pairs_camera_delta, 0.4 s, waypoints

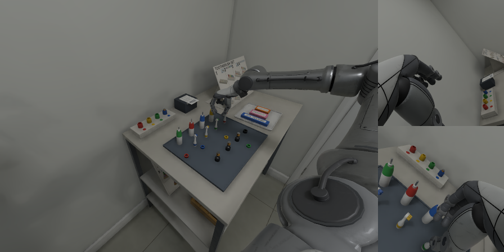R 150 -68 758, -5 78 63, -82 -39 41, 26, tips 15 30 134, 26 72 136, 7 71 136, -11 44 71. L -460 9 285, 21 22 95, -29 95 -16, 104, tips 9 10 133, 25 -112 135, 6 -113 135, -11 -113 131. Base. Head -32 37. Camera 550, 0 -80 -61

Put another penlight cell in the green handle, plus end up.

R: position x=+94 y=+42 z=-33 rotation rx=-0.5 ry=-2.9 rz=-2.6 thumb thumb_x=+0 thumb_y=+0 thumb_z=+0 index index_x=+0 index_y=+0 index_z=+0 middle middle_x=+0 middle_y=+0 middle_z=+0 ring ring_x=+0 ring_y=+0 ring_z=-1 | L: position x=+0 y=+0 z=+0 thumb thumb_x=+0 thumb_y=+0 thumb_z=+0 index index_x=+0 index_y=+0 index_z=+0 middle middle_x=+0 middle_y=+0 middle_z=+0 | base forward=+0 left=+0 turn_left=+0.0 | head pan=+0.1 tilt=+0.0
